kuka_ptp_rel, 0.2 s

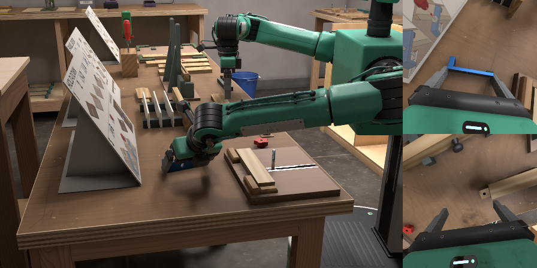R joints 102 19 -85 98 102 -97 80, 534 -1 91, 0 0 -100, 0 -100 0, 110. L joints -58 113 47 84 143 -56 -69, 649 438 19, 30 -60 -74, -89 -45 0, 103. Torso joints 393. Base. Camera 578 1480 503, 3 -93 -36, -100 -3 -1

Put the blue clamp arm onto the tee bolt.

R: PTP_REL {A1 0.01, A2 0.03, A3 0.01, A4 0.06, A5 0.00, A6 0.01, A7 0.02}
L: PTP_REL {A1 2.04, A2 0.02, A3 0.08, A4 -0.08, A5 -0.43, A6 -1.70, A7 1.46}
L: GRIP(92.0)
